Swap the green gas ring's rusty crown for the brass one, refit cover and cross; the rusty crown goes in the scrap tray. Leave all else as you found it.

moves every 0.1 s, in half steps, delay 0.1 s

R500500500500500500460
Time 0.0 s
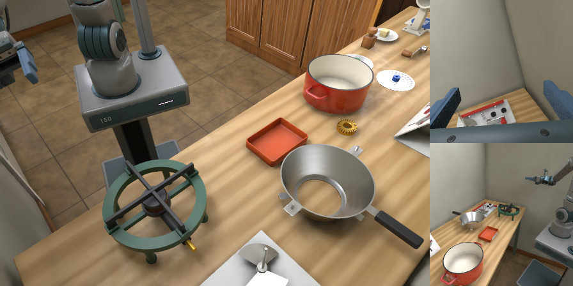C548 R415571339550506414415520452110e411517457

R506510502503498503460
R518524503506498506460
R534544506513494512479
R548564508517492518500
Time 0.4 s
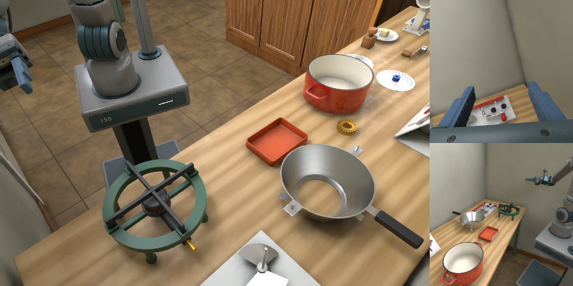C548 R417574340551510415415519451060e411517457

R558578509523490522500
R562584511524488524500
R563586513526488525500
R562586515523488526500
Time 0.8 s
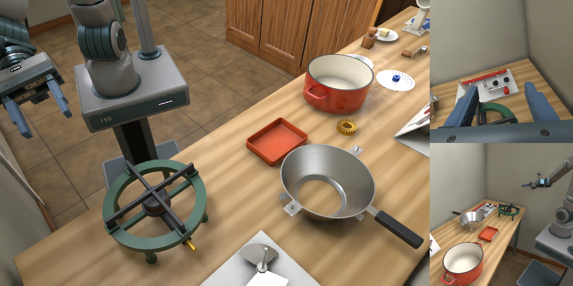C548 R429590342554531422416514447060e412517455

R562586515523490526500
R561586512523490526500
R561586512523488526500
R560584514523488528500
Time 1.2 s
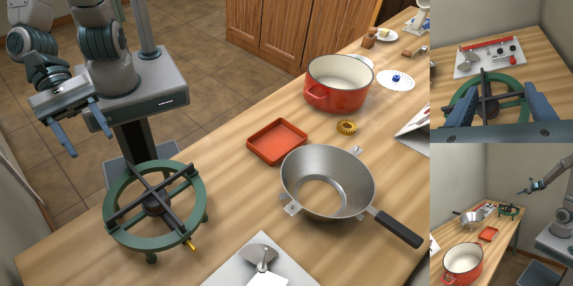C548 R442607344552553433418508443060e413517450

R559582514521488527500
R554578515520490525500
R545566512517492520500
R533546508512494516500
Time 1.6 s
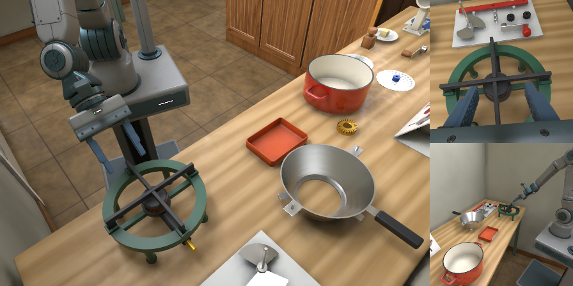C548 R453624347545571445422502437060e416519440

R519526506507496511500
hold
hold
R500498500
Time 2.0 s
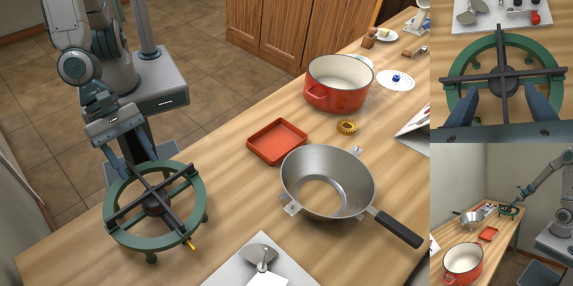C548 R456629348542576450423500436060e418520436

hold
R501502498500500500480
R502516492
R507532485
R512548481
